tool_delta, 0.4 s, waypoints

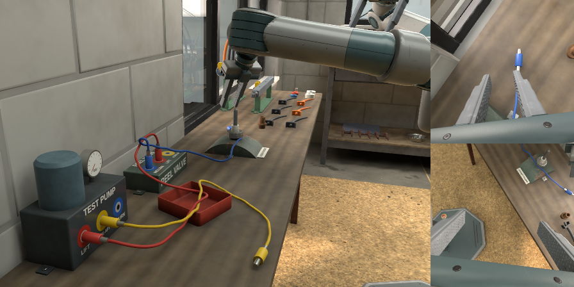R 492 57 1348, -42 86 -28, -57 -1 82, 128. L 53 310 1414, -25 88 40, 90 6 43, 39. Camera 438, 0 31 95, 100 -1 0

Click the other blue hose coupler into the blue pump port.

R500500500 L508534564481506521503
